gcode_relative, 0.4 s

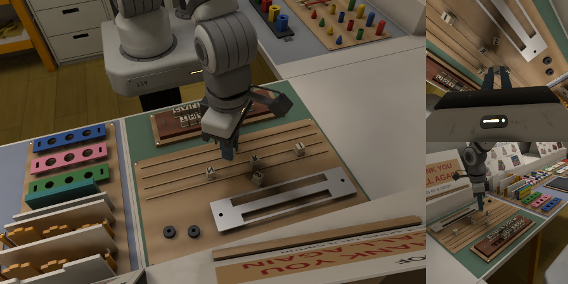R 543 95 874, 0 0 -100, 77 -64 0, 14. Camera 922 -12 1349, -64 13 -75, 27 96 -6

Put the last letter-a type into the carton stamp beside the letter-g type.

G91 G1 X-50.5 Y18.0 Z1.4 A-0.1 B-0.5 C-40.3 S0.0
